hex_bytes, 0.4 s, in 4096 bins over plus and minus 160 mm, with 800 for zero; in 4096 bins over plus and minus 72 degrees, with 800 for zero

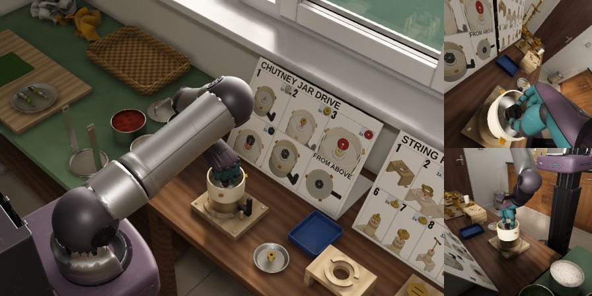R 6 1187 1078, 0 100 0, 75 0 -66, 14, tips 15 26 124, 15 66 125, 7 45 63, -10 43 56, -22 42 51. Base. Camera 1313, 0 71 71, 100 0 0

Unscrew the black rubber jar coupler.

80D80C7FB8007FC2B2FF0800800800800800800800800800800800800800800800800800800
